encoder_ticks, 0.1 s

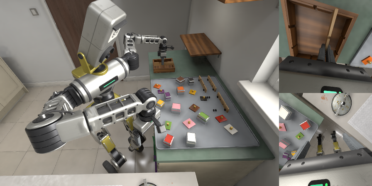R joints 118 22 -105 100 -65 82 -107, 401 -45 208, 0 0 -100, 0 -100 0, 110. L joints 86 142 -100 86 98 -79 -16, -24 656 61, 4 -5 -100, 65 -75 6, 5. Torso joints 413. Base. Camera 636 -287 753, -54 50 -67, 73 68 -8
3393,2295,856,3189,1311,2985,836,110,3021,3662,910,3031,3161,1154,1865,5,413,0,0,2048

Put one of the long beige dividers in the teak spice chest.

3393,2295,856,3189,1311,2985,836,110,3009,3671,906,3072,3128,1181,1903,0,413,0,0,2048
